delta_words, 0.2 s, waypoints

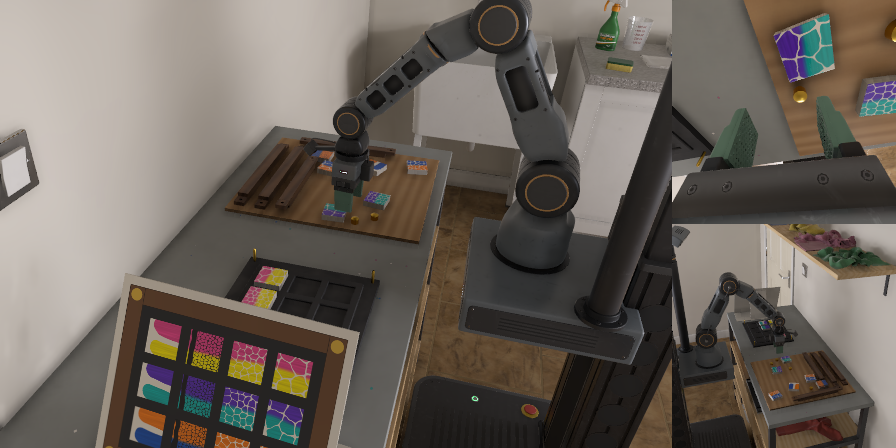R 53 654 1129, 0 100 0, 33 0 94, 62. Base. Camera 737, 2 54 84, 100 -4 0

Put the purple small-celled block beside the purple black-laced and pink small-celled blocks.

R right 53 down 10 away 76 tipaway 0 B500500500
